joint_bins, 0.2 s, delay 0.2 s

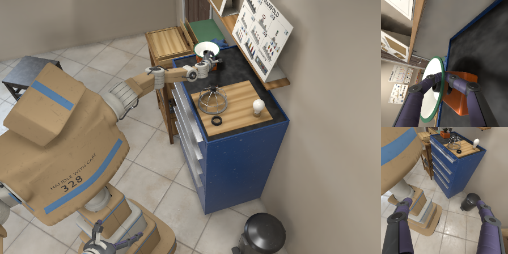R joints 82 40 -62 110 -70 31 151, 315 -72 266, -24 73 -64, 94 34 4, 126, tips 0 -74 146, 0 74 147. L joints -36 55 43 49 9 -43 108, -14 982 113, -27 90 -35, 53 -16 -83, 0, tips 0 5 145, 0 -8 146. Torso joints 655. Base. Camera 714 -171 1227, -38 47 -79, 80 60 -3

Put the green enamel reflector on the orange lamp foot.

128 128 128 128 128 128 128 255 128 128 128 128 128 128 128 128 128 128 128 128 128 1 128 132 131 128 122 133 128 128 128 128
